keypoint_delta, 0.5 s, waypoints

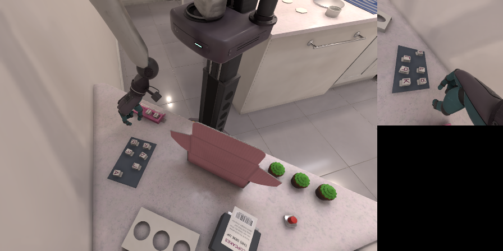R -224 600 435, 0 100 1, -82 1 -58, 15, tips 15 26 124, 15 68 125, 6 43 74, -10 40 66, -21 39 59. Base. Camera 693, 1 82 57, 100 -1 0

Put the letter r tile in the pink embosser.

R482509447485500514515499480t500500500i500500500m500500500r500500500l500500500
